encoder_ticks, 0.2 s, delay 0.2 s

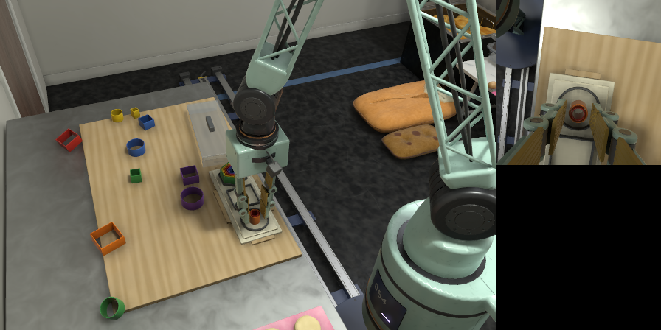R joints 35 19 143 0 17 55, 391 -253 66, 0 0 -100, 100 0 0, 38. Torso joints 23. Base. Camera 683 443 925, -27 -68 -68, -93 35 1
2447,2267,3678,2047,2246,2672,38,23,0,0,2048

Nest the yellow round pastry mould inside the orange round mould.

2486,2264,3595,2048,2333,2632,46,23,0,0,2048
